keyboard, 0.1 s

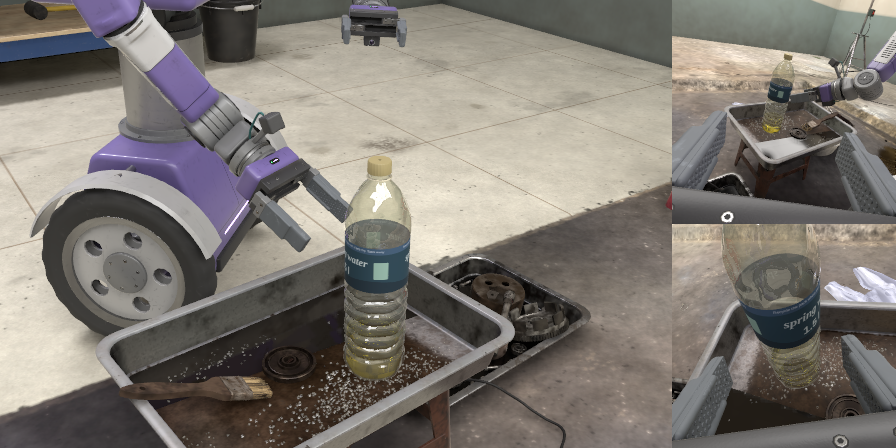R -14 488 911, 72 50 -48, -56 0 -83, 94. L 77 349 1408, -1 7 -100, -100 -4 1, 94. Camera 907, 1 47 88, 100 -1 0

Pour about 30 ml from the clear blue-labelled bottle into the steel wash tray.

R> d12 f6 s9
